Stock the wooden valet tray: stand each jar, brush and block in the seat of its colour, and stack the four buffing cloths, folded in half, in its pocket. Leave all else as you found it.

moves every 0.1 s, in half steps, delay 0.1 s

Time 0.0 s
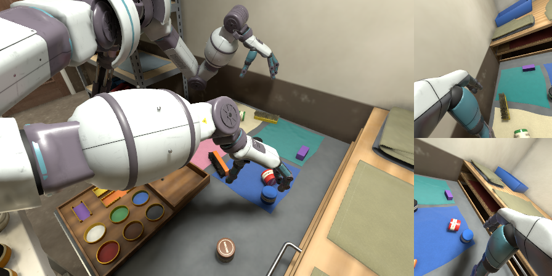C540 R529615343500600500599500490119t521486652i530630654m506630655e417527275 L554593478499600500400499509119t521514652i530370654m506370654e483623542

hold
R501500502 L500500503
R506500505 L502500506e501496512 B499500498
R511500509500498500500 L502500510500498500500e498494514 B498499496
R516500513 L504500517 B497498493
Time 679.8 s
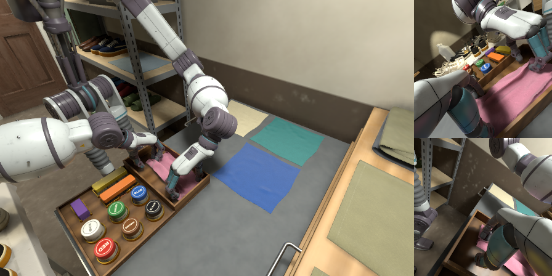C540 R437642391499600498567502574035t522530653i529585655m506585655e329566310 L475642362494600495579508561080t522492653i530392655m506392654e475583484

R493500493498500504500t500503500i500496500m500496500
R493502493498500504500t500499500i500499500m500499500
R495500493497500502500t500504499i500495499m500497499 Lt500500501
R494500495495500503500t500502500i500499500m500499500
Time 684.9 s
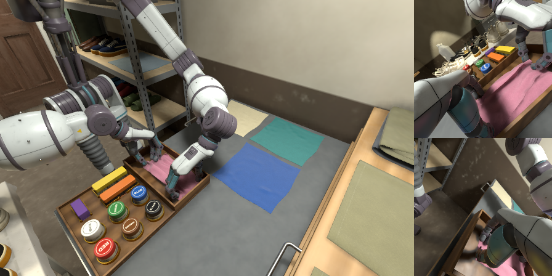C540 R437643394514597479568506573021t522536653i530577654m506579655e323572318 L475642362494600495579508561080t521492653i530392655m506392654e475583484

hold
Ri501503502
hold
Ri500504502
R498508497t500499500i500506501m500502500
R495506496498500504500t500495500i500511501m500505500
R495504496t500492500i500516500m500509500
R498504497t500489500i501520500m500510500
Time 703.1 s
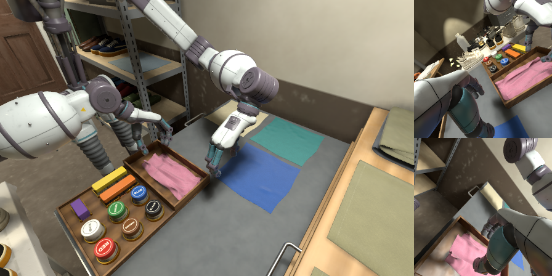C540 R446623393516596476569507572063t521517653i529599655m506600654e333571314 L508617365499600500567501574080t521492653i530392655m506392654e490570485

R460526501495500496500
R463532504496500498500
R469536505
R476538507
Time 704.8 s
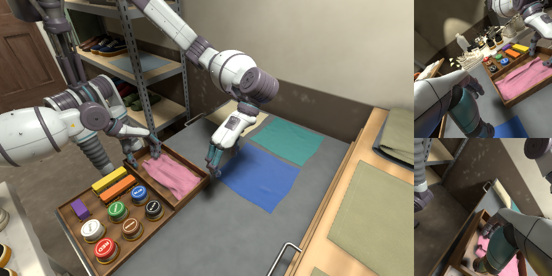C540 R433641393518594472569508572063t521517653i529599655m506600654e319571318 L507617365499600500567501574080t521492653i530392655m506392654e490570485

R502514499
R500512497
R500510497i501503500
R498506497
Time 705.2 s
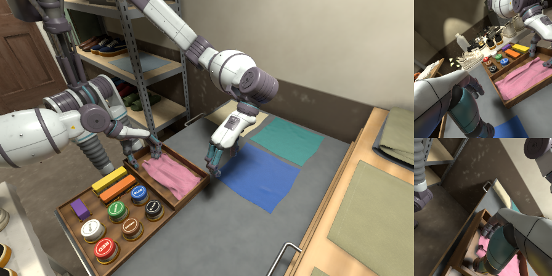C540 R434642394519594473569507572062t521517653i529597654m506600654e319571318 L507617366499600500567501574080t521492653i530392655m506392654e489570485

Ri502504501
R499506498i502504501
hold
R500508500498500501500
Ri502504501
Ri502505501
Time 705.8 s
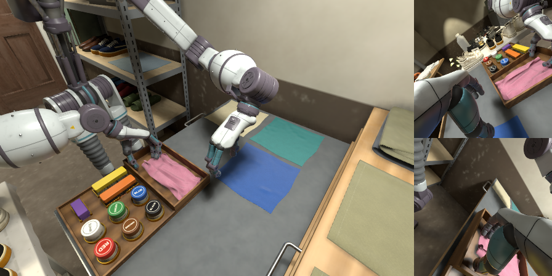C540 R434642393519594473569507572062t521516653i529598654m506600654e319571318 L507617365499600500567501574080t521492653i530392655m506392654e490570485

hold
R501506502i502506500
R505506504
R509506506i502507500
R509506506
R508506504i501507501
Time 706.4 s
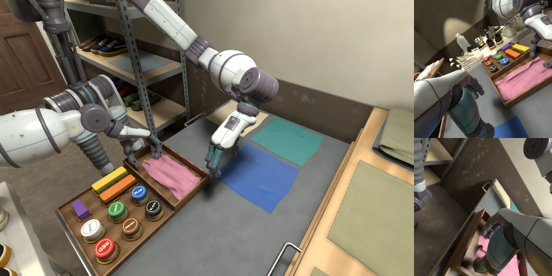C540 R434642394519594473569507572062t521516653i531598654m506600654e319572319 L507617365499600500567501574080t521492653i530392655m506392654e490570485

R508506504i500507501
R509506506i500508501
R509508506
R509506506
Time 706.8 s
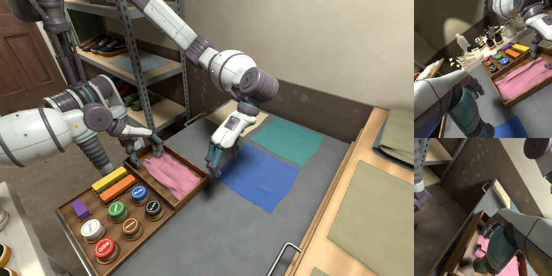C540 R436642395519594473569507572063t521516653i530599655m506600654e321573319 L507617365499600500567501574080t521492653i530392655m506392654e490570485

R509506506
R509506506
R508506504i500506500
R507506503
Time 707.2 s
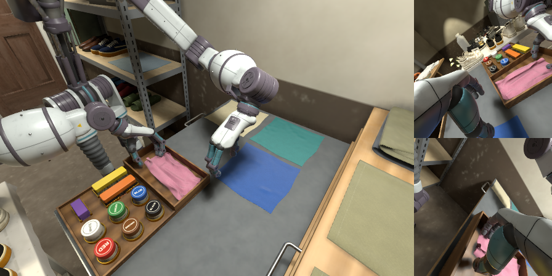C540 R437642396519594473569507572063t521516653i530600655m506600654e322574320 L507617365499600500567501574080t521492653i530392655m506392654e490570485

hold
hold
hold
R502496499
R502492499i501505499
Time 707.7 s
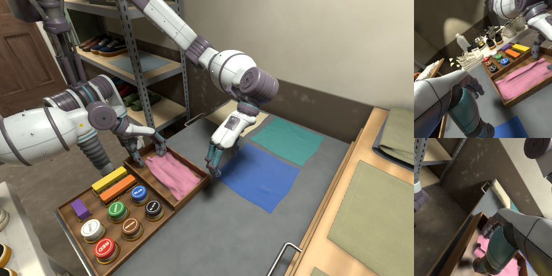C540 R438642397519594473569507572063t521516653i530600655m506600654e323575321 L507617365499600500567501574080t521492653i530392655m506392654e490570485

R503478498i501501499
R506464498501500502500i500496500
R515454497506500505500i499495500
R528454498513500508500
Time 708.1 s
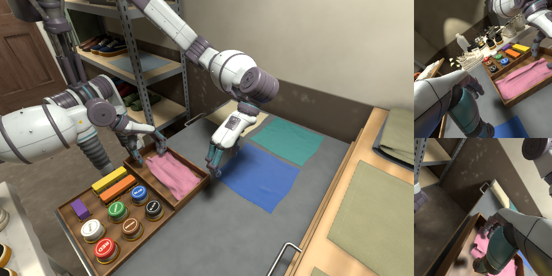C540 R439638397518594473569507572065t521516653i530604654m506600654e324574320 L508617365499600500567501574080t521492653i530392655m506392654e490570485

R541458496517500510500i500498500
R548462496518498512500
R551464496518498512500
R553466499517500510500
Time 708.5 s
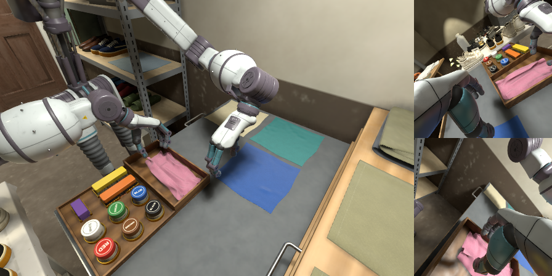C540 R445629396513598482568505573063t521516653i530600654m506600654e333573315 L508617365499600500567501574080t521492653i530392655m506392654e490570485

R553472502514500510500
R556476503511500509500
R557478504510500508500
R558482503509500506500
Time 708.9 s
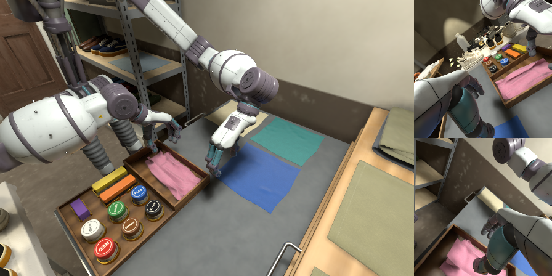C540 R456623397506599492567502574063t521516653i530600655m506600654e345573314 L507617365499600500567501574080t521492653i530392655m506392654e490570485

R558484506506500505500
R557484504505500504500
R551486506503502505500
R545490505503502505500
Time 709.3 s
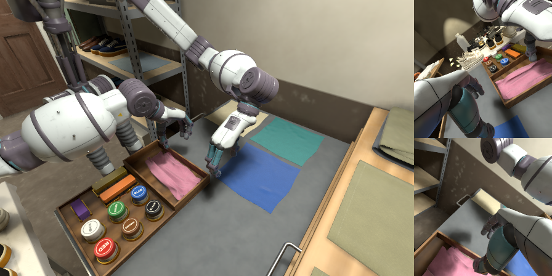C540 R467620398502600497567501574063t521516653i530600655m506600654e357574315 L508617365499600500567501574080t521492653i530392655m506392654e490570485

R532492504
R521494502503500500500
hold
hold
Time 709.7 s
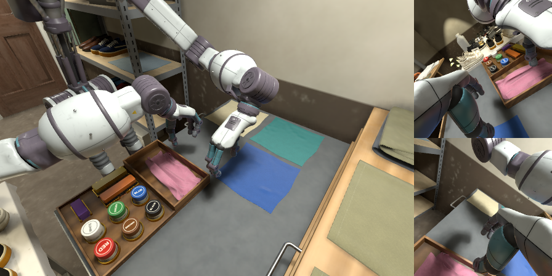C540 R474618399499600499568501574063t521516653i530600655m506600654e364574317 L508617365499600500567501574080t521492653i530392655m506392654e490570485

hold
R507502500t500497500i500502500m500502500 L507502500t500495500i500504500m500503500
R519504499 L517504500t500494500i500505500m500505500
R535506498i500502500 L533508502i500505500
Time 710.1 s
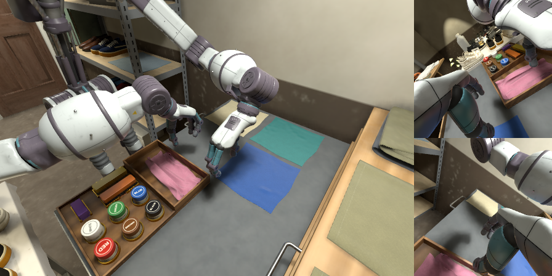C540 R475618399500600499568501574064t521516653i530600655m506600654e365575317 L508617365499600500567501574079t521492653i530393655m506393654e490570485

R550508499t500499500 L548512503t500494500i500503500m500502500
R565512499 L563514503t500499500i500501500
R574514497 L573514503t500497500i500503500m500502500
R578512497502500499500 L577516502t500501500i500501500m500501500
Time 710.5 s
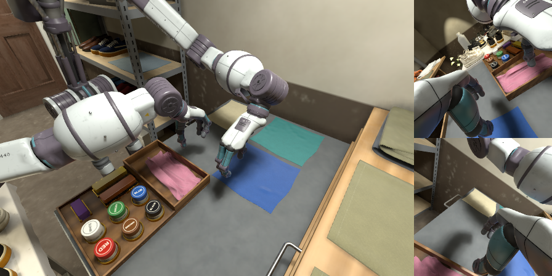C540 R484620399499600499568501574068t521514653i530602655m506602654e372575319 L516619366499600500567501574067t522485653i530398655m506397654e491568482

R578512497 L577518502t500501500
R578514497 L574518502499500498500i500499500
R578518497 L574520502
R575522496500500497500 L573524500
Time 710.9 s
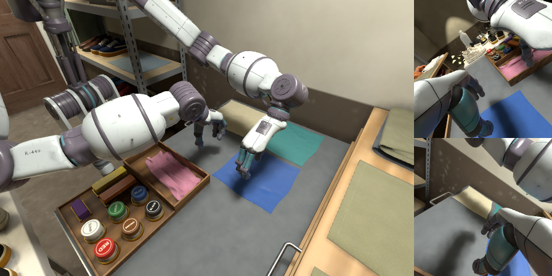C540 R499622398499600500568501574068t521514653i530602655m506602654e385575324 L532622366498600499567502574067t521485653i530399655m506398654e495564476

R573526496 L572528498
R570532492 L569534498
R568540492 L564540494
R562548491 L560548495
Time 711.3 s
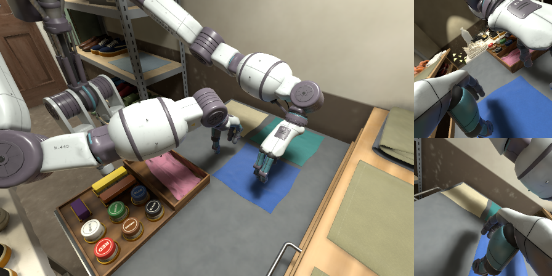C540 R514628397500600500567500574068t521514653i530602655m506602654e396575330 L546628366498600499567502574067t521486653i530398655m506398654e498558465

R553554492 L551554496
R537556494 L535556498
R519554496 L516552499
R506542498 L504540499
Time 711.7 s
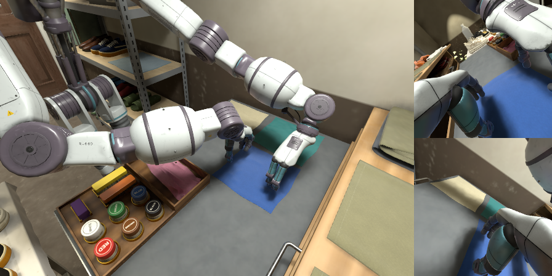C540 R525638396500600500567500574068t521514653i530602655m506602654e404575337 L557638365497600498567503574067t521486653i530398655m506398654e498549448

R499526498 L502526499
R498512501
hold
hold
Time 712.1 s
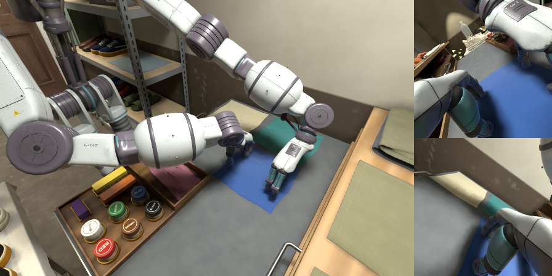C540 R526644395500600500567500574068t521514653i530602655m506602654e404576339 L557644365498600498567502574067t521486653i530398655m506398654e497543438

hold
hold
R500502500 L498504501
R500510500 L498510501
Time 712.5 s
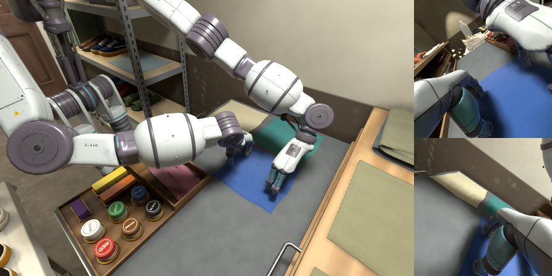C540 R526644396500600500568500574068t521514653i530602655m506602654e404576339 L558644365499600499567502574067t521486653i530398655m506398654e497544438

R501516502 L496514501
R501516502
R501516502
Rt500501500i500501500m500501501
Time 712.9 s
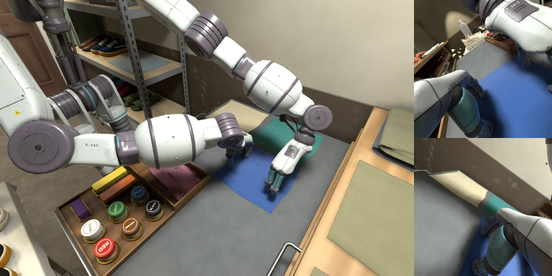C540 R526646396501600500568499574068t521513653i530601654m506601654e405577340 L557645365499600499567502574069t521487653i530398655m506398654e496541435

R500516500t500502500i500502500m500502501
hold
Rm500503501 Lt502499501
Rt501504500i500499500m500500501 Lt502497500i500502500m500501500
R500512500t501506500i500495500m500495500 Lt501494500i500505500m500505500
R500508500t501510500i500491500m500492500 L503506500t501490500i500509500m500508500
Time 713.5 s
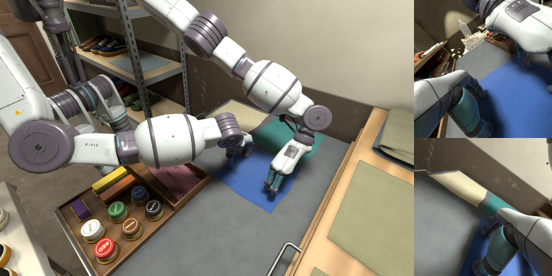C540 R526646396501600500568499574068t521512653i530600654m506600654e405577340 L557645365499600499567501574068t520487653i530399655m506398654e496541434

Rt501502500i500488500m500489500 Lt501488500i500511500m500511500
R500506497i500488500m500488500 Lt501488500i500512500m500511500
Ri500501500m500489500 L500504500t501488500i500512500m500511500
Rm500490500 L500504500t501488500i500513500m500511500
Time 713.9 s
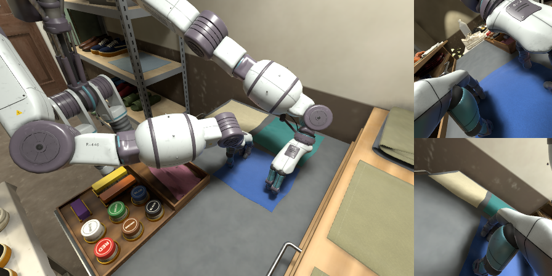C540 R527645397501600500568499574057t521513653i529594655m505588654e405577340 L557645365499600499567501574054t521483653i530407655m506411654e496541434

Rt501506500i500496499m501500500 L500504500t500488499i500513499m500505500
Rt501516499i500487499m501499499 Lt500487499i500508499m500505500
Rt502525497i500480497m500497498 L500504500t500488499i500507499m500503500
Rt502528496i500480497m500493498 Lt500488500
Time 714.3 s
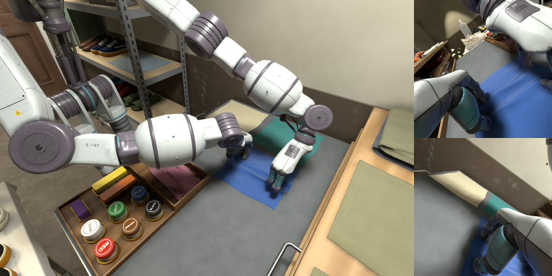C540 R526646396501600500568499574046t521521653i530590654m506584654e405577340 L557645365499600499567501574034t521474653i530419655m506420654e497542435

Rt502524495i500485496m500491498 Lt500495499i500504499
Rt501516496i500490498m500491499 L496506498t501485496i500510497m500506498
R500504500t501510497i500492498m500492499 Lt502475493i499516495m500510497
R500506500t500507499i500493500m500493500 Lt502475493i499515496
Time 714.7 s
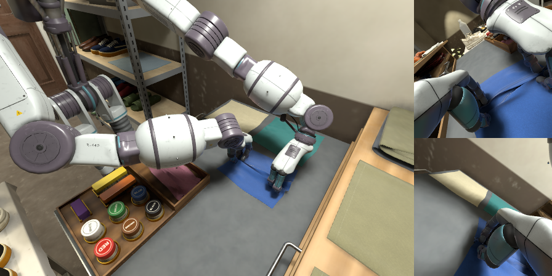C540 R526646396500600500568500574005t523547648i530571650m506573652e405577340 L558645365499600499567501574017t522464652i530428653m506424653e497542435

R499508498t500507499i500493499m500494499 Lt501486496m500506499
Rt500506499i500493499m500494500 L498502501500500500500t500497500i500504500
R499510498t500504500i500494499m500495500 L497508502t500503502i500501501m500501501
Rt499500501i500496500m500497501 Lt500505502i501500501
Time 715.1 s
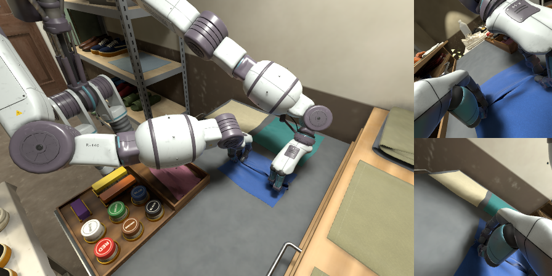C540 R527646396501600500568499574000t523548649i530568652m506567652e405577340 L557646365499600499567501574000t522450649i529435652m506432652e496541435

R499512498t499498502i500498501 Lt500505502i501500501m500500501
Rt498497502i500499501m500499501 Lt500505502i500499501m500500501
Rt498496502i500500501m500499501 Lt500505502i500497502
R498512497
R498512497t498495502i500501501m500499501 Lm500500501
R498510497 Lt500504501
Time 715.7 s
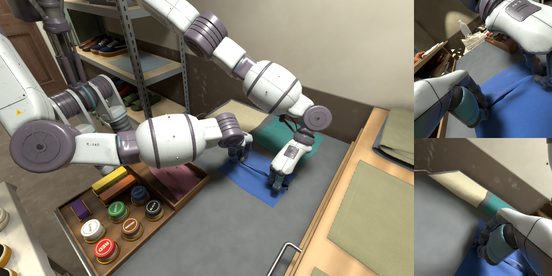C540 R527646396501600500567499574000t523545652i530567654m506565654e405577340 L557646365499600499567502574000t522455651i530436653m506432653e496541435

L502508503
Rm500498500 Lt500505502
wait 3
R497510495t499501500i500497500m500497500 L501508502t500499500i500501500m500502500
Rt500508497i500492497m500495498 L501506502t501493498i500506498m500504499
R497508495t501516494i499487495m501492496 Lt502485495i500511496m500507497
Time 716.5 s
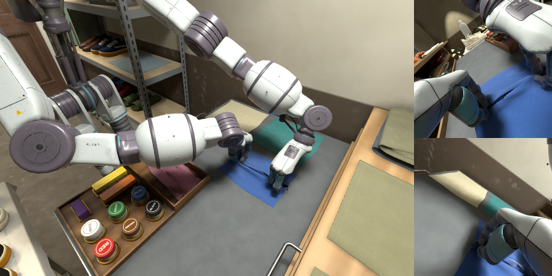C540 R527645397501600500567499574000t522545652i530566654m506564655e405577340 L557645365499600499567502574000t522455652i530436653m506433654e496541434

Rt502519493i499486494m501491496 Lt502483494i499511496m500507497
Ri499487495 L501504502i499509496
Lt502487495i499510496m500503499
Rt502518494 L501504502i500511496
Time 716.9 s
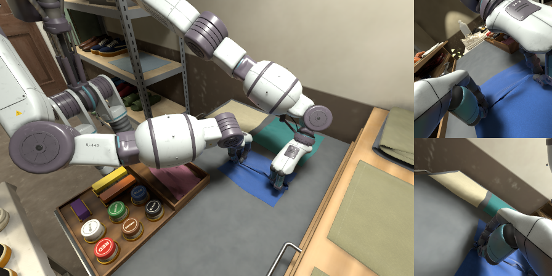C540 R526646396501600500567499574000t522546652i529565654m506562654e405577340 L557646365499600499567502574000t521450651i529438653m506439651e496542435

Ri500487495 Lt503486495
Rm501492497 Lm501502499
Rt502519494i500486495 Li499512495m501503500
Rt502519493 Lt503485495
Rt502520493m500492496 Lm500503499
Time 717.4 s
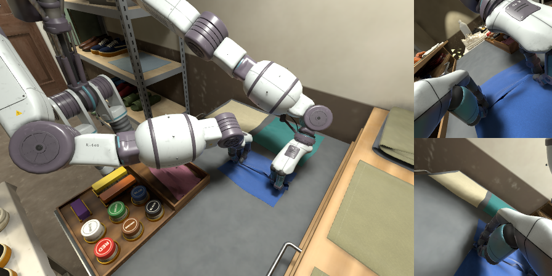C540 R527645396501600500567499574000t522546652i530564654m506561654e405577340 L557645365499600499567502574000t521450651i530438654m506440652e496542435

Ri499486494 Li499513495
Lm500503499e501512512
R499506498t502521493 L498504501t503484494
R499502498 L500502503m500504499
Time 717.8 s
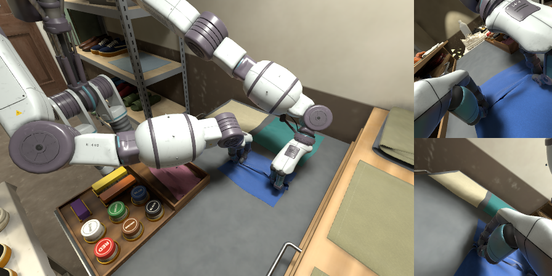C540 R527646396501600500567499574000t522546652i530563654m505560654e405577340 L557645365499600499567502574000t520450651i529439654m506440652e497543436

R500496497 L501496502i499513494
R500490497i499485494 L501488502t503483494
R500482497 L498480501
R500476500503500500500 L497476507
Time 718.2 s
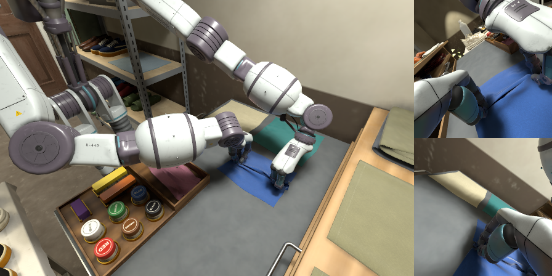C540 R527644396501600500567500574000t522546653i530564654m505560654e405577339 L557644365499600499567501574000t520451651i528439654m506441653e497547442

R500476500t502521492 L497476507t504482494i501514495
R503476500 L499476506
R500482500 L497484502i501515494m500504498
R500492500 L498492501t504481493i501512494m500502498
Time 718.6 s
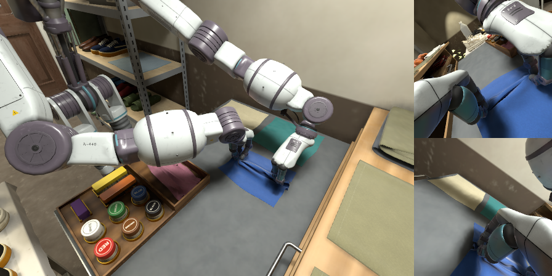C540 R527639396501600501568499574000t522546653i529563654m505559654e405575338 L557639366499600499567501574000t519451652i528439654m506441653e498551450

hold
hold
Lt504485495i501510495m501501499
R500500500 Lt503490496i501507497m500500499
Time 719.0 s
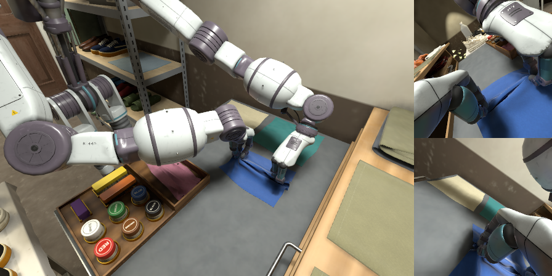C540 R527638396501600501567499574000t522546653i529563654m505559654e405575338 L557638366499600499567501574000t520449652i529437654m506440653e498551451

L501504502t502496498i501501499m500496501
L502506503t501507500i501492500m500491501
L503512505t500513501i501484502
L503516505t500513502i501486502m500488502
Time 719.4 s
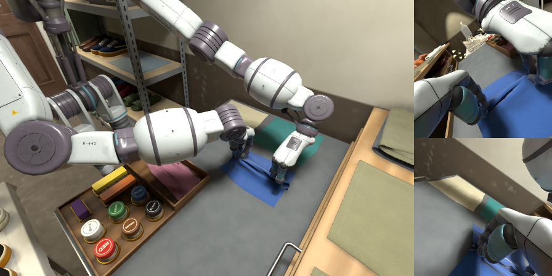C540 R527638396500600501567499574000t522546653i529563654m505559654e405575337 L557638367499600499567501574000t521451651i530433654m506434653e498551451

L503520505t500508501i500493500m500491501
L502520503
L501516502t501500500i499501499m500498500
L500510500
